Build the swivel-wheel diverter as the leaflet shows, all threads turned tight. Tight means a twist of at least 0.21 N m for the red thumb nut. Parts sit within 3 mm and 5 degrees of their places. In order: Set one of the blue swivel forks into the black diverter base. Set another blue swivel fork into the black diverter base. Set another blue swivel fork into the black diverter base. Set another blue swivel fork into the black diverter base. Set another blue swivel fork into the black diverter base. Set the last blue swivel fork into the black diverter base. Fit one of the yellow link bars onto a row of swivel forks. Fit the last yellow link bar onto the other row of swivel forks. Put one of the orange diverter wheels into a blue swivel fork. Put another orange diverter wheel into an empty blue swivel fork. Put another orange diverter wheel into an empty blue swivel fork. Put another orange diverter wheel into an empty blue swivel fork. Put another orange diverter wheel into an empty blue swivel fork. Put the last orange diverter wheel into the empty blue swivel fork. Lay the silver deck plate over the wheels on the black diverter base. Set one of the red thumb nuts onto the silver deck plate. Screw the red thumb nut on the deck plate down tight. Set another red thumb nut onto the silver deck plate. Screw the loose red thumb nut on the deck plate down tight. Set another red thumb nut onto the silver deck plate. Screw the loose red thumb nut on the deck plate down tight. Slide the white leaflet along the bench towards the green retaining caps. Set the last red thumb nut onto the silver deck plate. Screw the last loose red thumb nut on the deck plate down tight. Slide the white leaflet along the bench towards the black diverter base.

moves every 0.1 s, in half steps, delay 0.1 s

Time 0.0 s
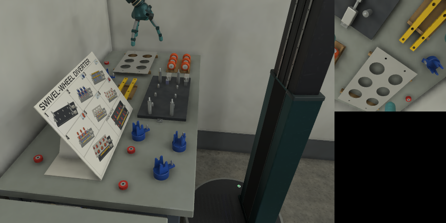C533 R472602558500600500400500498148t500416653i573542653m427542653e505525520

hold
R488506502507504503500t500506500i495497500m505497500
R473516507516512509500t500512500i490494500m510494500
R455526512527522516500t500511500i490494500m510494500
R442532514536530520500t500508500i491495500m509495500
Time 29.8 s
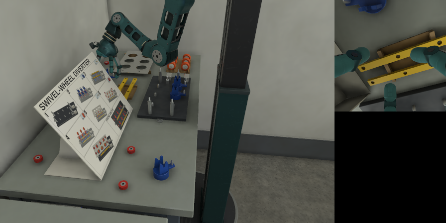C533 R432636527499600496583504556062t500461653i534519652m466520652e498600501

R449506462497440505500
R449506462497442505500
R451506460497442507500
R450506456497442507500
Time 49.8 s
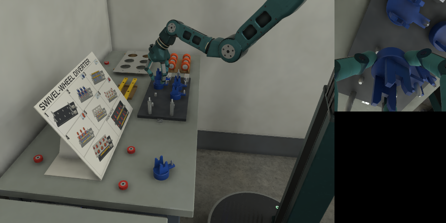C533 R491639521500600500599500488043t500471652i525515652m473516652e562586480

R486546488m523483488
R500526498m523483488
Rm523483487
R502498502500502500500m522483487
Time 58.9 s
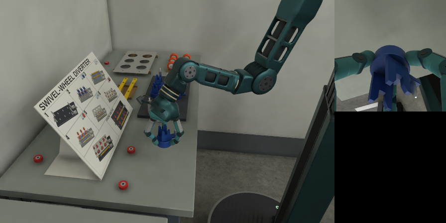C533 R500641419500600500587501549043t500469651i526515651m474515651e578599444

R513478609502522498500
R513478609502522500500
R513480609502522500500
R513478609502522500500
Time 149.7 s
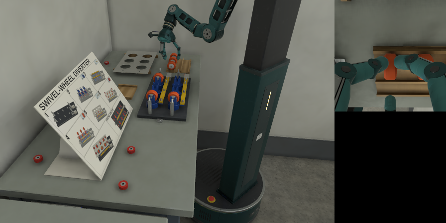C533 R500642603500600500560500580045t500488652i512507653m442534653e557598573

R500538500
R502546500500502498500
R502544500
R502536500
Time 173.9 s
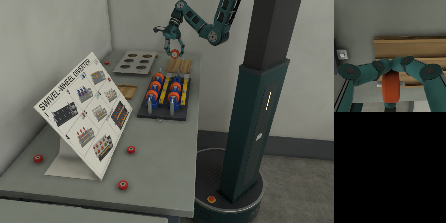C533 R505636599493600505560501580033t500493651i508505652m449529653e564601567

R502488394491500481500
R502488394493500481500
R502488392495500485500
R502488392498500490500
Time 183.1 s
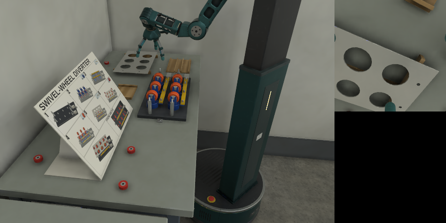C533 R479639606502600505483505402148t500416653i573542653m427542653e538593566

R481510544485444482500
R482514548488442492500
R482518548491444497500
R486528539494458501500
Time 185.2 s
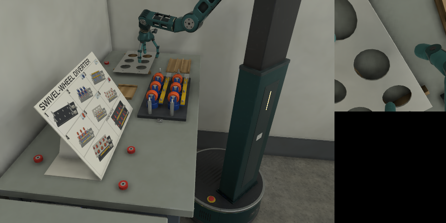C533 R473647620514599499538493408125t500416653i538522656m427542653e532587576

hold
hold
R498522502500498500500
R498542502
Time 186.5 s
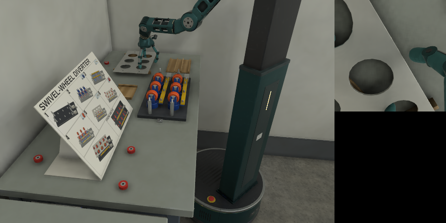C533 R473656620514599499539493408119t500417653i532518653m428542653e531586577

Rt500509500i495497500m504498500
Rt500504500i495497500m504498500
Ri495497500m499500500
Rt500506500i498499499m501499500
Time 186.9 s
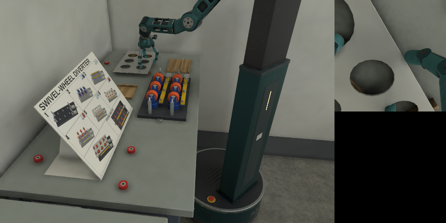C533 R473656620514599499539493408104t500426653i526515653m432539652e531586577

Rt500522501i483490492m520488504
Rt500536498i469482481m541476501
Rt500545495i461478471m556468495
Ri466481476m557467495
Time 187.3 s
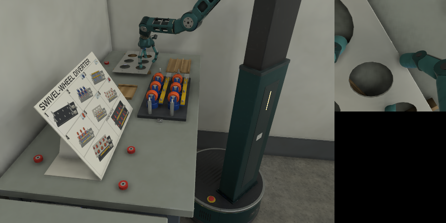C533 R474656620514599499539493408094t500431652i517510649m432539652e531586577

Rt500543495i474485481m558466494
Ri477488484m554468496
Rt500541496i490494492m554467496
Ri500500502m554468496
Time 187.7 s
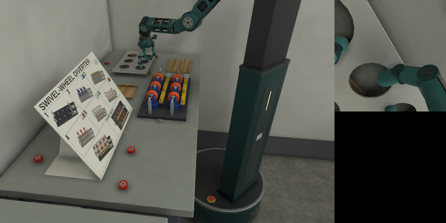C533 R473656620514599499539493408087t500433652i492495632m432539652e530586577

Ri504502507
Rt500540496i515508513
Ri515508512
Ri513507510
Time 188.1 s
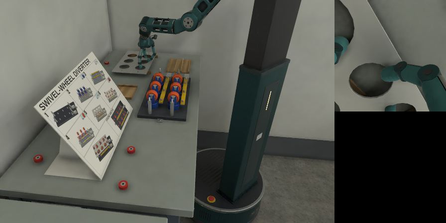C533 R473656620514599499539493408081t500433652i499500642m432539652e531586577

Ri511506508
Ri515509509
Ri519511510
hold
Ri508505507
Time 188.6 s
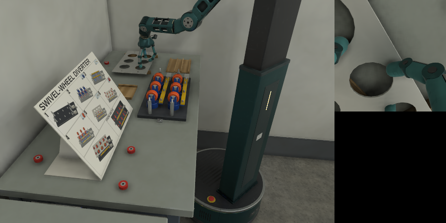C533 R473656620514599499539493408084t500433652i504502644m432539652e530586577

Ri508504507
hold
Ri510506507
Ri511506508
Rt500517501i516509507m525486505
Rt500498502i510506501m498501501
Rt500503504i509505499m500500502
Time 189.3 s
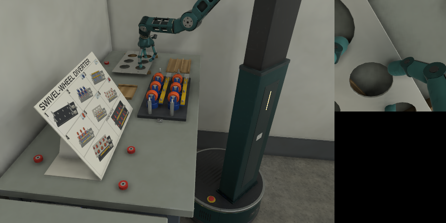C533 R473656620515599499539493408087t500432652i507504645m431540652e530585577

Rt500506504i509505498
Rt500503504i509505499m501500502
Rt500497502i513508503
Rt500488498i515509504m503498502
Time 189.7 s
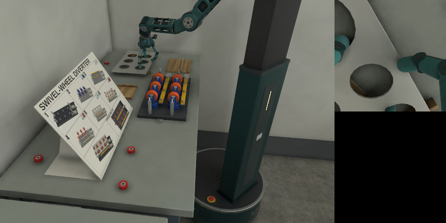C533 R473656620514599499539493408100t500431657i518511644m426542653e531586577

Rt500476492i513507503m506497501
Rt500481493m500500498
Rm497502497
Rt500498499m497502496
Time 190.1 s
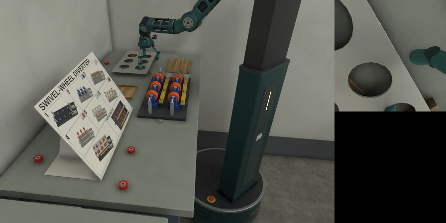C533 R473656620514599499539493408124t500409650i532519647m429541652e531586577

Rt500502501i500500502m499500499
Rt500505502i500500503m500500501
R500498500t500506502i499499503m500500502
R500492500t500505502i499499503
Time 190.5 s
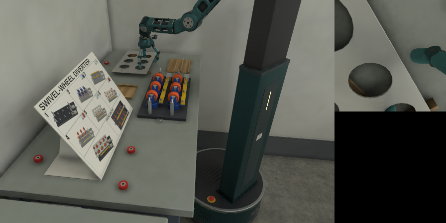C533 R473656620514599499539493408124t500411651i533519650m426543651e531586577

R500484500
R500474500
R502468500
R502468500
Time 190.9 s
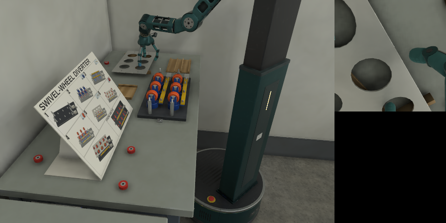C533 R473652620514599499539493408121t500415652i532519652m427542652e531586576

R500472500
R500482500
R500494500
hold
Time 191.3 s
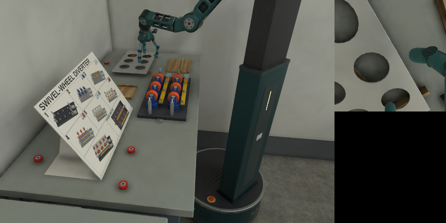C533 R473647620514599499539493408121t500415652i532518652m427542652e532587576

hold
hold
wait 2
R495520495498502500500
R491540493498504500500
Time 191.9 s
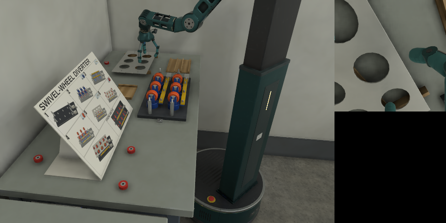C533 R473648620514599499539493408121t500415652i532518652m427542652e532587576

R493544495500504500500
R498534498
R500518498
hold
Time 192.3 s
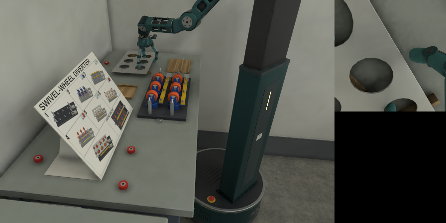C533 R472656619514599498537493407121t500415652i532518652m427542652e529585577

R500500500
hold
hold
Rt500507500i498499500m503498500
Rt500511500i496498500m505497500
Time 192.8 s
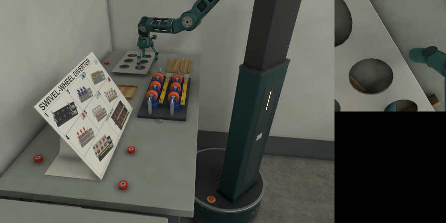C533 R472656619514599498537493407121t500415652i532518652m427542652e529585577

Rt500510499m505497500
Rt500509499i496498500m505497500
Rt500503500i496498500m505497500
Ri496498500m501500500
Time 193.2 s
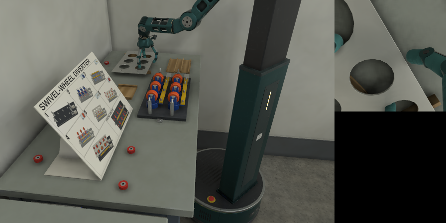C533 R472656619514599498537493407106t500426652i528516652m432539652e529585577

Ri496498500
Ri499500500
Rt500524501i486492494m522487504
Rt500539498i471483483m541476501
Rt500548494i462478472m556468493
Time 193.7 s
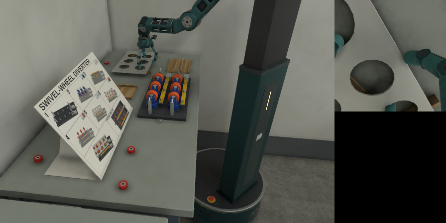C533 R472656619514599498537493407101t500428652i524514652m433539652e529585577

Ri468482478m557467493
Ri471484480m555468494
Ri474486482
Rt500543495i477487482m555467494
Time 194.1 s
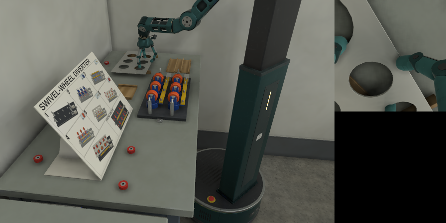C533 R472656619515599498537493407089t500432652i511506646m433539652e529585577

Ri502501506m556468495
Ri513507512
Ri514508512
Ri512507510
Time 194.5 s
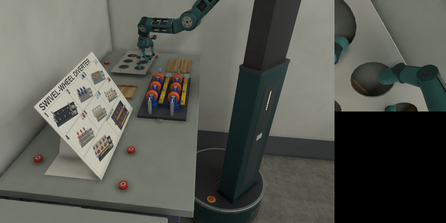C533 R472656619514599498537493407083t500433652i496498639m432539651e529585577

hold
Ri508504507
Ri511506508
hold
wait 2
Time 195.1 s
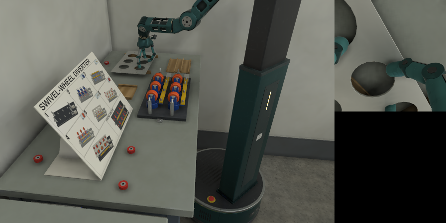C533 R472656619515599498537493407083t500433652i503502644m432539651e529585577

Rt500502502i512507503m498501501
Rt500501503i509505500m501499503
Rt500504504i509505499m503498504
Rt500504504i509505499m504498504
Rt500500502i513507502m502499502
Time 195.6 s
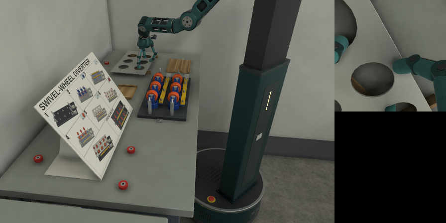C533 R472656619514599498537493407093t500431655i512507644m428542653e529585577

Rt500493500i515509505m501499501
Rt500484496i516509504m501499499
hold
Rt500486496m498501497
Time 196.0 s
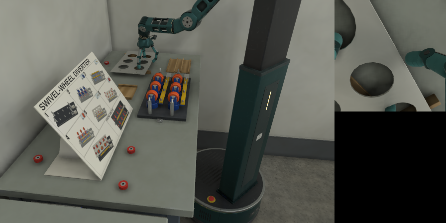C533 R472656619514599498537493407114t500420654i529517648m428542653e529585577

Rt500491497m498501497
Rm498501498
Rt500501500i500500502m499500500
R500498500t500504502i500500503m500500502
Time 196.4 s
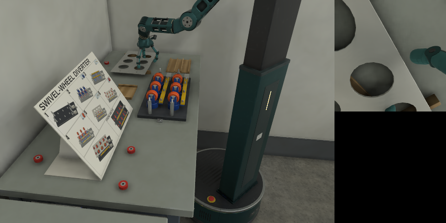C533 R472656619514599498537493407126t500409650i533519648m426543650e529585577

R500492500t500505502i499500503
R500484500t500504501
R500474500
R500468500t500501500i499500501
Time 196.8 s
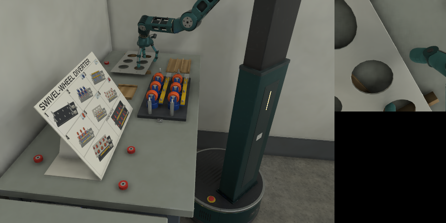C533 R472654619514599498537493407122t500415652i532519652m426543652e530585576

R500468500
R500472500
R500484500
R502494500
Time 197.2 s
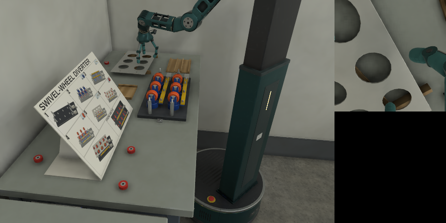C533 R472648619514599498537493407121t500415652i532518652m426542652e530586576

hold
R500500500
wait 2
R500502500
hold
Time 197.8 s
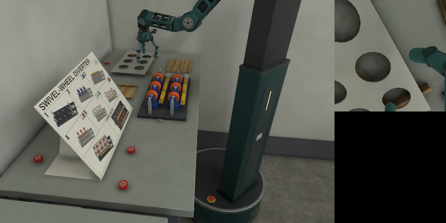C533 R472647619514599498537493407121t500415652i532518652m426542652e530586576

hold
hold
R502480500501500504500
R502460500501500508500
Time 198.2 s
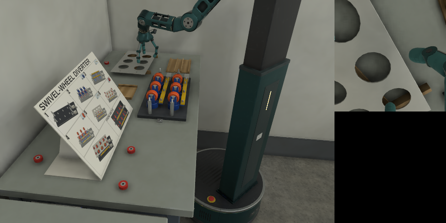C533 R472647619514599498537493407121t500415652i532518652m426542652e530586576

R502446500500500514500
R502440500501500516500
R502446502502500514500
R500458500502500510500
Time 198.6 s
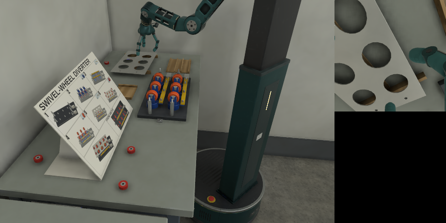C533 R472636619503600499538498407121t500415652i532518652m426542652e535589575

R500478500
R500492500
hold
hold
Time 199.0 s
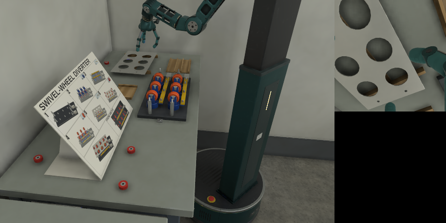C533 R472632619501600500538499407121t500415652i532518652m426542652e536590575

B501500501
B509500510
B525501525
R494502501 B540501542
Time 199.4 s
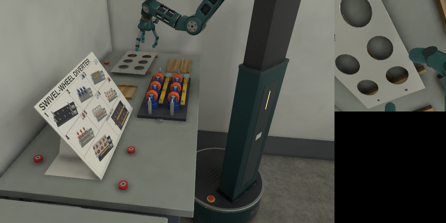C533 R470631618500600500539500408121t500415652i532518652m426542652e535590575

B550502550
B550502551
B544502545
B530501531
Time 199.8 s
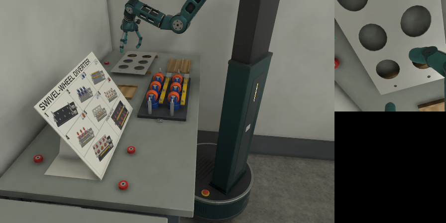C533 R444632616501600499552499414121t500415652i532518652m426542652e517590581

B512500514
R513492494 B501500510
B499500520
R504498499 B502500538
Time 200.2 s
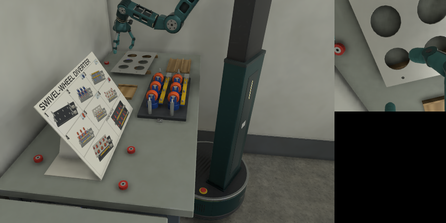C533 R438632611501600500556499417121t500415652i532518652m426542652e510590582

B504500553
R490506500 B505501563
B505501570
B505501574
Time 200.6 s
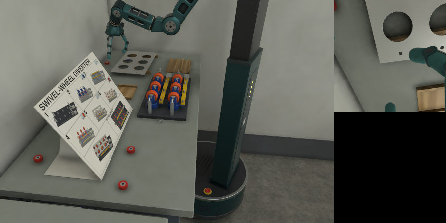C533 R429632591501600500569499427121t500415652i532518652m426542652e506590574

B504501573
B504501569
B504501562
B504501551
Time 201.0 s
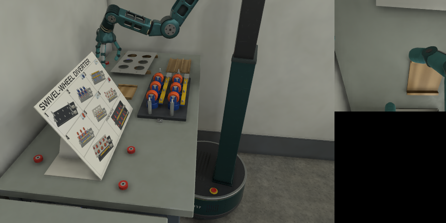C533 R425631561501600500582500443121t500415652i532518652m426542652e503590561

B503500538
R500500502 B501500523
hold
R503498504
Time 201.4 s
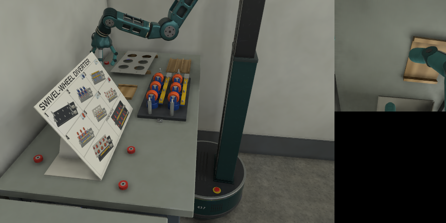C533 R424632547501600500588499452121t500415652i532518652m426542652e502590554

hold
R498500502
hold
hold
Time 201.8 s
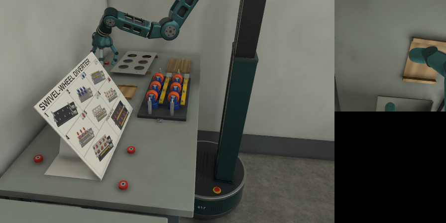C533 R424632548501600500588499452121t500415652i532518652m426542652e502590554

hold
hold
hold
hold
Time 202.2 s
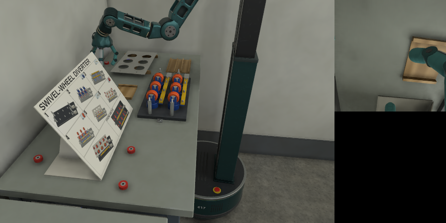C533 R424632548501600500588499452121t500415652i532518652m426542652e502590554

R502506524500510500500t500503501i510506502m505497501
R506510550500524502500t500509500i534519500m508495500
R509516576501540504500t500503500i536521499m502499500
R512518591501552504500t500496500i529517498m496503500
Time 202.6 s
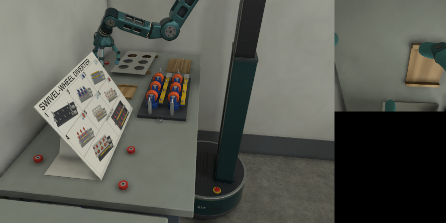C533 R425633555500600500581500442128t500421653i552530655m433539653e503590555

R512520595501560504500t500494500i514508498m494503500
R512520591499564506500
R511518585499564506500
R510518581499564506500
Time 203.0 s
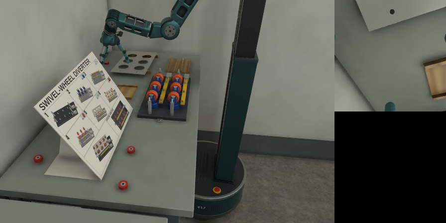C533 R428637574496600500549502413148t500415653i573542653m427542653e503591561

R510516580499562504500
R510516580499564504500
R510516581497564507500
R510516581497562507500
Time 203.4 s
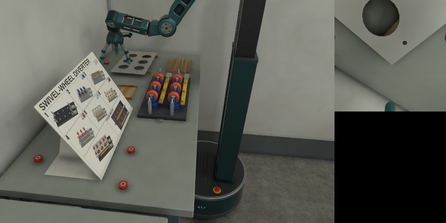C533 R429641591492600501504502400148t500415652i573542652m427542653e501590567

R511518585495562505500
R509516588495562505500
R512518591495560505500
R511518587495552505500
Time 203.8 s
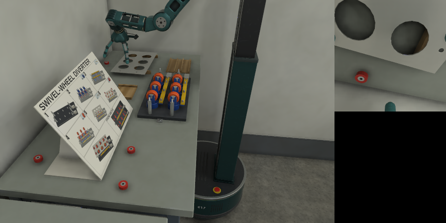C533 R432645610489599502459497409148t500415652i573542652m427542653e496585575

R510514571497538505500
R507510552498526502500
R505506528
R499500508500504500500
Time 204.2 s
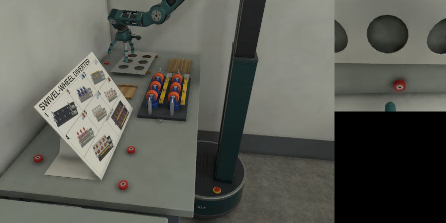C533 R433647624487599502437493422148t500415652i573542652m427542653e491580585

R500500498
hold
hold
hold
Rm505497500
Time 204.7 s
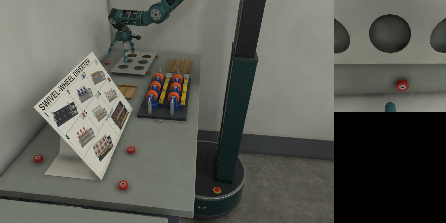C533 R433648624487599502437493423148t500415652i573542652m427542653e491579585

Rm519489506
Rm522488505
Rm522487504
Rm515492501
